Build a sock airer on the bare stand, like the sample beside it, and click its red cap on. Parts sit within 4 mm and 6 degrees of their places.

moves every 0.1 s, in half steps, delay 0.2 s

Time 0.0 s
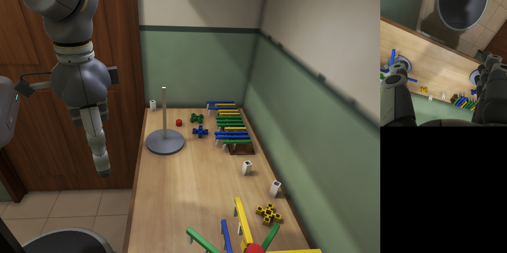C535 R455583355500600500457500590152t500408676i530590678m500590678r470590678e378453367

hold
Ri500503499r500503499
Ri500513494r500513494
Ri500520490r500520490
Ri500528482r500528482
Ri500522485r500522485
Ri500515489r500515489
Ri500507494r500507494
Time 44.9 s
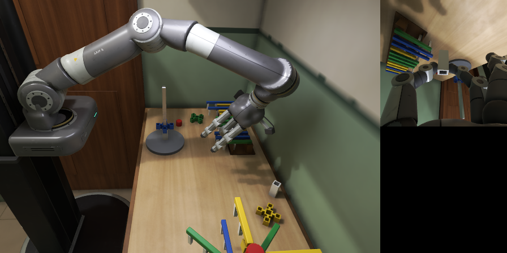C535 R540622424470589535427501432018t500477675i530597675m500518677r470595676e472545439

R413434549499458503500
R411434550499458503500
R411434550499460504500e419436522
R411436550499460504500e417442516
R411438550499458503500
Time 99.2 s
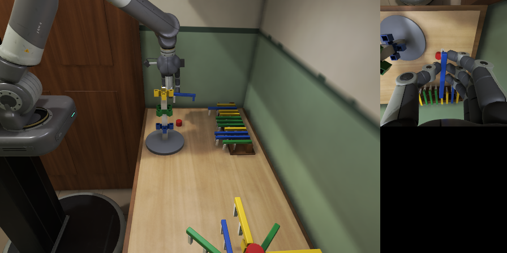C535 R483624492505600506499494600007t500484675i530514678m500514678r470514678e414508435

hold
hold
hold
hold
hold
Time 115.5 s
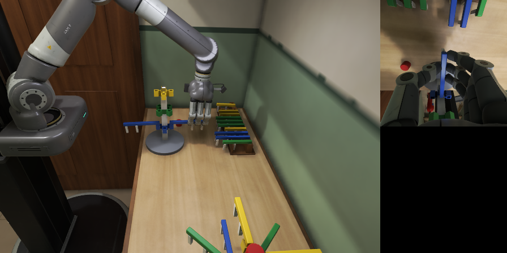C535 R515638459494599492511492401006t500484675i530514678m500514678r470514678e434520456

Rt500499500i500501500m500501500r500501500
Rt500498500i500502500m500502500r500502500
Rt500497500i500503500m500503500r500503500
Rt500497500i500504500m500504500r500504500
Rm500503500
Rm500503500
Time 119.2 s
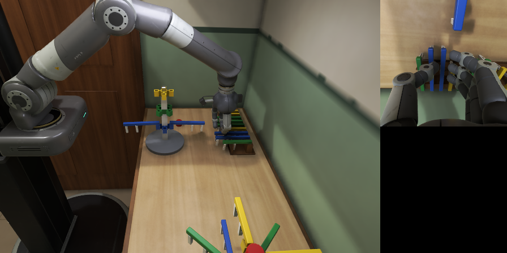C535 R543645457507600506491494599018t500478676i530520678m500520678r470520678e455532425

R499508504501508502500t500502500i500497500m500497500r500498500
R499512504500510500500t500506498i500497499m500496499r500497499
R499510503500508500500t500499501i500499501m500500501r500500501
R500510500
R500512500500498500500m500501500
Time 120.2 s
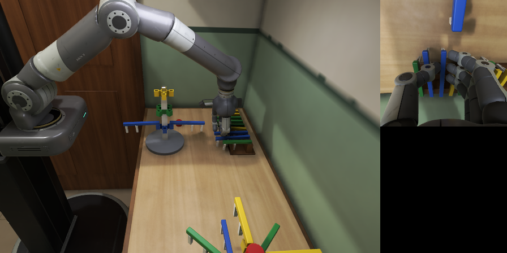C535 R543650458506600506493494600012t500482676i530517679m500517678r470517678e456534426

Rr500501500
Rt500497501r500502500
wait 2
Rt500498501i500494500m500496501r500497501
hold
Rt500499500i500498499m500495500r500496500
Ri500497499m500498499r500499500
Rt500505498i500495498m500497498r500498499
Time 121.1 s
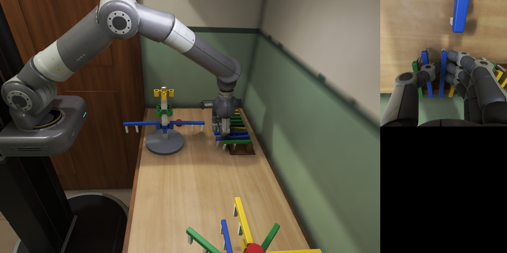C535 R543650458506600506493494600009t500482676i530515679m500515679r470514678e456534426

Rt500510497i500493498m500495498r500496499
Rt500513495i500491497m500493497r500494497
hold
R499498498r500493497
R502482499
R502462499
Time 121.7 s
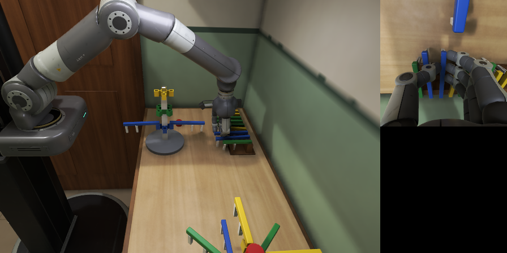C535 R543651458506600506493494600007t500483675i530514679m500514678r470513678e456534426

R500448500
R500446500
R500450500
R500462500
hold
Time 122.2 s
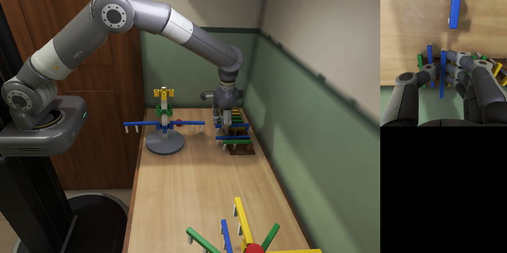C535 R544639458506600507493494600007t500483675i530513679m500514678r470513678e453531426

hold
R500500500
hold
hold
R496488487500518500500
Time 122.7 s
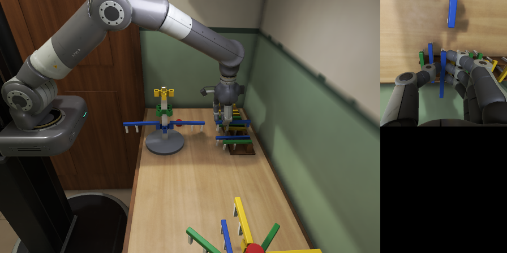C535 R543636458506600506493494600007t500483675i530513679m500514678r470513678e452529426

R489478474500538500500t500518492i500489495m500490496r500490496
R484476463500562500500t500520491i500487495m500489496r500488496
R480482456500584500500
R478488457501594502500t500521490r500488495
R476490457501596502500
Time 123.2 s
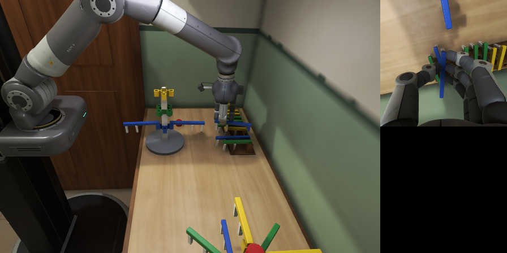C535 R541632451508600504529494596006t500484675i530513678m500513678r470513678e448525426

R471492457501596502500
R470492459500596500500
R468492460500596500500
R466492460500596500500
R464494461501596502500
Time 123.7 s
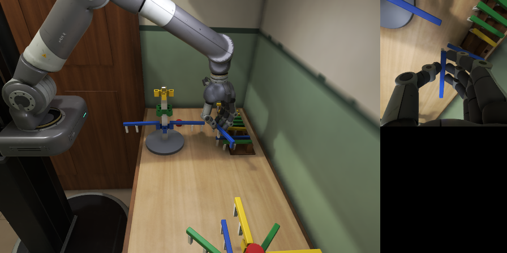C535 R533629440508600497593493535006t500484675i530513678m500513678r470513678e440518430

R462494462501596502500
R461496464500596500500
R458496467500596500500
R455496471500596500500
R453498473500596500500
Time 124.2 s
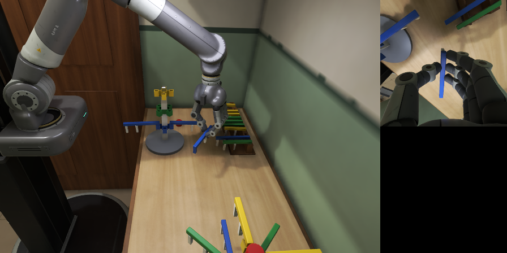C535 R523628429503600493584494447006t500484675i530513678m500513678r470513678e434514434

R452498474500594500500
R452498476500596500500
R451498480500596500500
R451500484501596502500
R450500487499596503500
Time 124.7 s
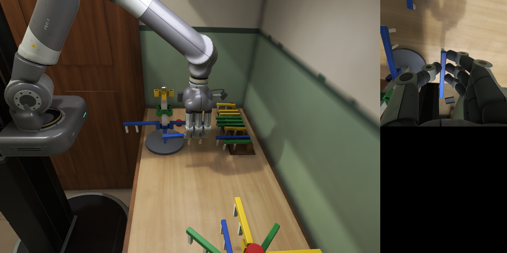C535 R510627422497600493508494401006t500484675i530513678m500513678r470513678e427510437

R451502491498596501500
R452502495500596500500e473490515
R451504497500594500500e473490513
R451506503498594501500
R452508507499588503500
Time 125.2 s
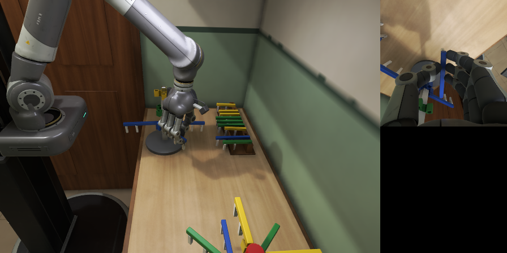C535 R496627419493600499426494433006t500484675i530513678m500513678r470513678e420507440

R458512512501566502500
R469514514500542500500
R484508509498520501500
R496502506
R501500502501500502500
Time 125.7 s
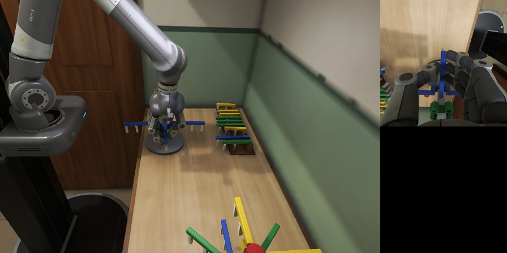C535 R485630422493600503401494489006t500484675i530513678m500513678r470513678e412504441

hold
hold
R501506497
R501514497501498502500
R499520498
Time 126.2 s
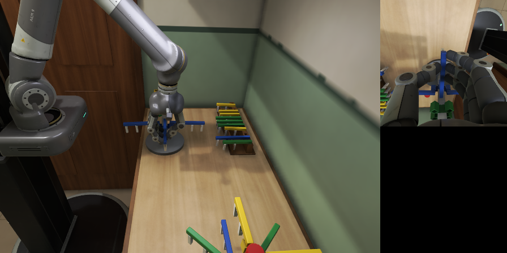C535 R485631423493600503401493490006t500484675i530513678m500513678r470513678e412504441

R500520500
R500522500
R500524500
R499516498
hold
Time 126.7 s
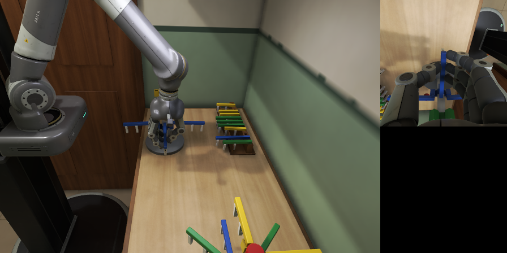C535 R485636422491600503401492489006t500484675i530513679m500513678r470513678e416506443

hold
hold
Rt500516493i500491496m500492497r500491496
Rt500505498i500497499m500497499r500497499
Rt500499500i500501500m500501500r500501500
Rt500498500i500502500m500502500r500502500
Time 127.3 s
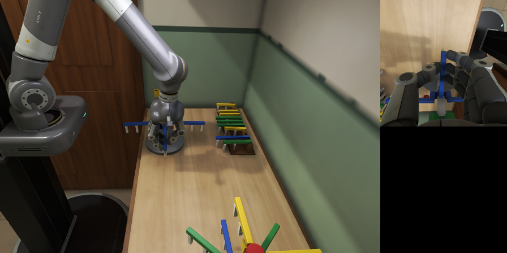C535 R485638422492600503401492489006t500483675i530513679m500513678r470513678e417507444

Rt500497500i500503500m500503500r500503500
Rt500497500i500503500m500504500r500504500
Rt500497500i500503500r500503500
R501500502t500499500i500504500m500504500r500503500
Rt500499500i500503499r500502500
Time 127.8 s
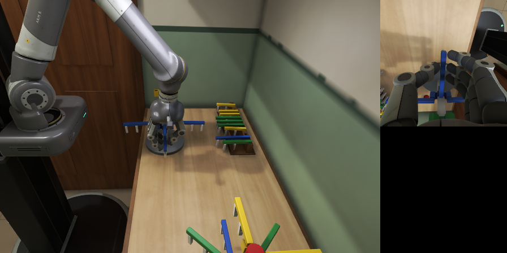C535 R485638422492600503401492489014t500480675i530517679m500517678r470517678e417507444

Rr500502500
R500496500
R500480500
R502466499500498500500
R509468495499488498500
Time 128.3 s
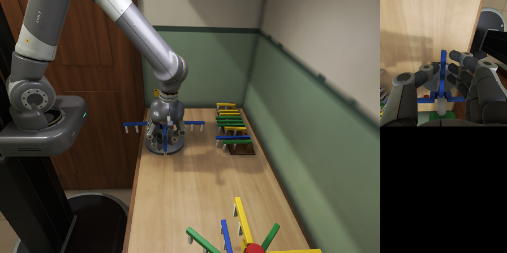C535 R485637422492600503401492489018t500478675i530520678m500520678r470520678e417506444

R517480493500474500500
R527490500500450500500
R536496507500428500500
R535500512500416500500
R536502514500412500500
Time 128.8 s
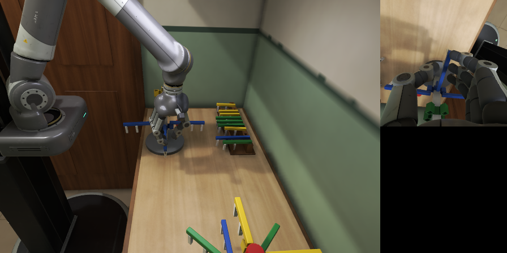C535 R490631422492600500408493461019t500478675i530520678m500520678r470520678e416505442

R537502517500410500500
R538502519500410500500
R538504519502410499500
R540504519502410499500
R540504521500410500500
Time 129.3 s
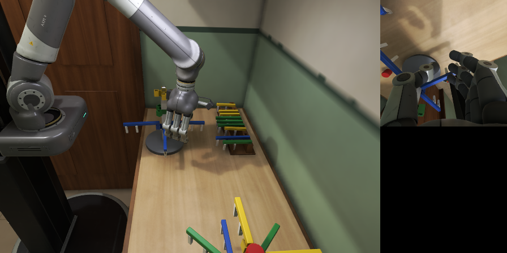C535 R500631426493600494469492405019t500478675i530520678m500520678r470520678e422508441

R538506521500410500500
R539506523502410499500
R540506521502410499500
R540508521500410500500
R539508523500410500500
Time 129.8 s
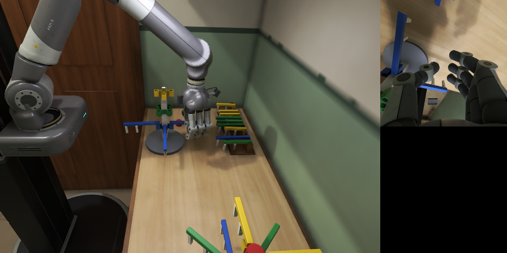C535 R511633432499600492552493415019t500478675i530520678m500520678r470520678e427511439

R539506523500410500500
R540508521500410500500
R540508521500410500500
R538508521500410500500
R536510522500408500500
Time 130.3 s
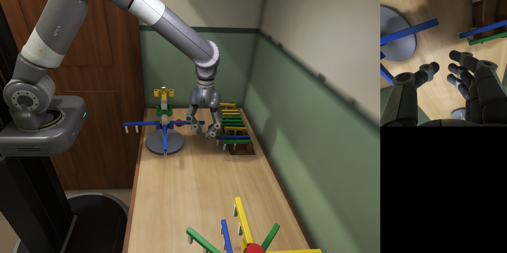C535 R523635438505600494599494485019t500478675i530520678m500520678r470520678e434514436

R538510521499408498500
R538512521501410497500
R536512520502410499500
R535512518500410500500
R533512519499410498500
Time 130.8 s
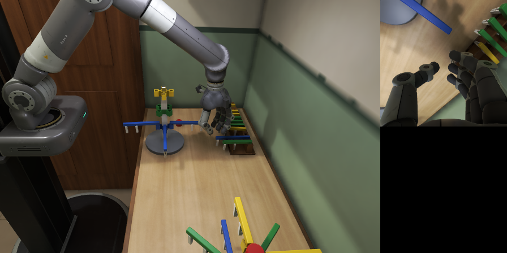C535 R533638444508600500575494566019t500478675i530520678m500520678r470520678e442519430

R533516519499412498500
R533518517500418500500
R526524515500440500500
R518524511501462497500
R508514506501482497500
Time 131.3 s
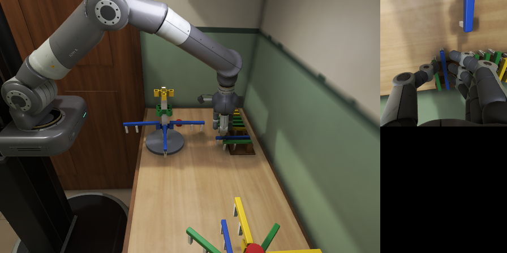C535 R542642449506600505504494600019t500478675i530520678m500520678r470520678e452528423

hold
R500500500500500500500
hold
hold
Rt500502500i500497500m500497499r500497500
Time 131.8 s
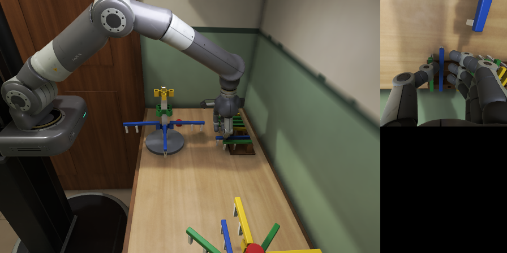C535 R544645450506600506492494599019t500478675i530520678m500520678r470520678e455532421

R500502500t500504499i500497499m500496499r500497499
R499508503t500502501i500497500m500497500r500498500
R499512504t500506498i500497499m500496499r500497499
R499512503499498498500t500500501i500499501m500500501r500499501
R500510500499500498500
R500510500
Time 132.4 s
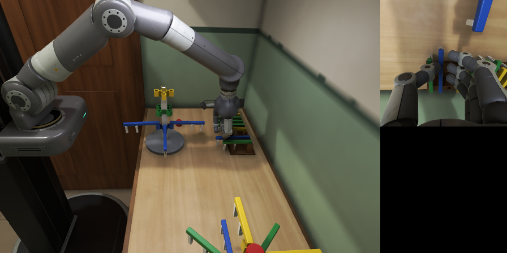C535 R544647451506600506492494600012t500481675i530517678m500517678r470517678e455533422

R500512500500504500500
R500512500500506500500
R498514501m500500499
R501512502
R501506502
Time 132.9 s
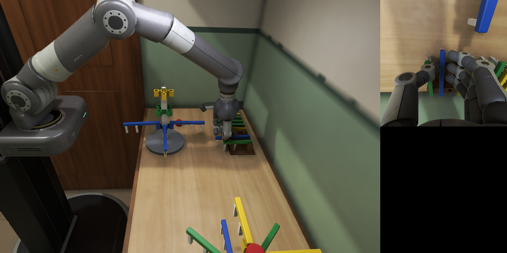C535 R544649451507600506494495600013t500481676i530517678m500517679r470517678e456533422

R500502500r500501500
hold
hold
Rt500505500i500494500m500496501r500496501
hold
Rt500503500i500494500m500495500r500495500
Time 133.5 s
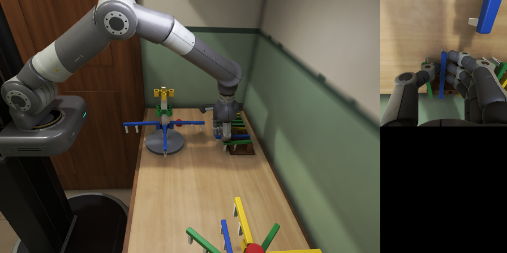C535 R544651451507600506495494600013t500481676i530517678m500517678r470516678e456534422

Rt500500499i500499499m500494499r500493499
Rt500505498i500496498m500498499r500497499
Rt500511496i500494497m500496498r500496498
Rt500516493i500492497m500495497r500495497
Rt500517493i500491497m500494497r500493497
